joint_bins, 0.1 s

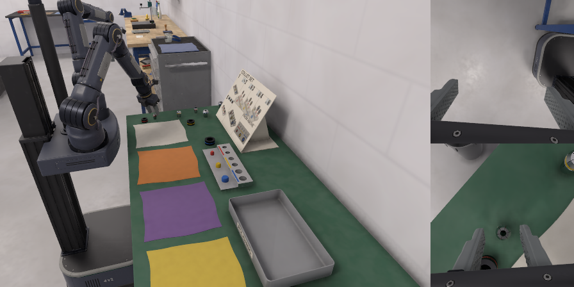R joints -60 59 -11 99 -16 19 21, 365 194 906, 24 25 -94, 72 -70 0, 44. L joints 58 -4 -6 92 -9 74 -63, 182 568 1129, 0 0 -100, 0 -100 0, 110. Torso joints 562. Base. Camera 274 -1348 1596, 24 83 -51, 96 -28 0

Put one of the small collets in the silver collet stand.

128 130 128 128 128 126 128 102 128 128 128 128 128 128 128 255 128 128 128 128
